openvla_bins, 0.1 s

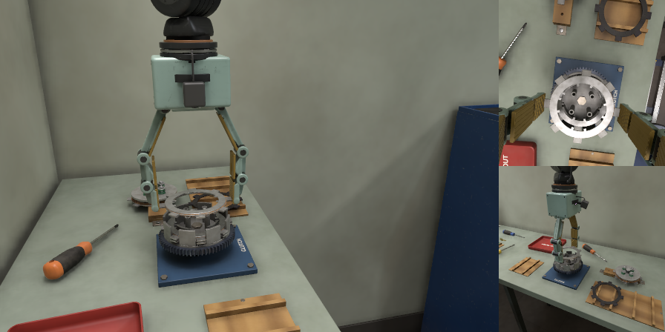R -95 53 701, 0 95 32, 97 -7 22, 127. Base. Camera 395, 0 -95 -32

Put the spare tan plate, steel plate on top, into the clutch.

128 131 129 128 128 128 170 128 128 128
